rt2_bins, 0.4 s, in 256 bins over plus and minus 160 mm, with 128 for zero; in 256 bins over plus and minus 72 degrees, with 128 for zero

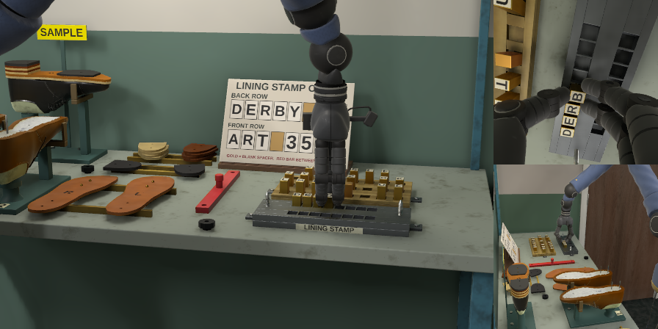R 397 -826 852, 5 -1 -100, -100 0 -5, 12, tips 0 -18 176, 15 16 177, -15 17 178. Base. Camera -1084 -784 1294, 96 7 -25, 7 -100 -1

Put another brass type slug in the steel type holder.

0 128 128 127 128 128 128 255 128 126 129 128 128 128 128 131 129 128 128 128
